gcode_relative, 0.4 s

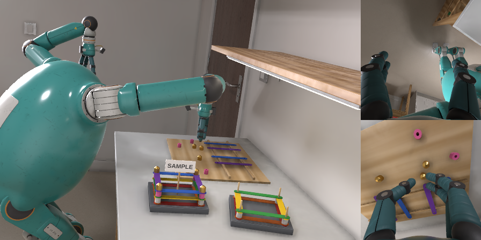R 566 -139 68, -1 0 -100, 67 74 -1, 21, tips 0 -19 146, 12 18 146, -12 18 146. L 265 390 236, 0 -1 -100, 0 -100 1, 126, tips 0 75 145, 12 -74 147, -12 -74 147. Base. Camera -450 -1351 537, 58 78 -25, 82 -57 11

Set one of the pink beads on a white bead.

T1 G91 G1 X21.4 Y67.6 Z-6.7 A-0.2 B-0.1 C-0.3 S20.7
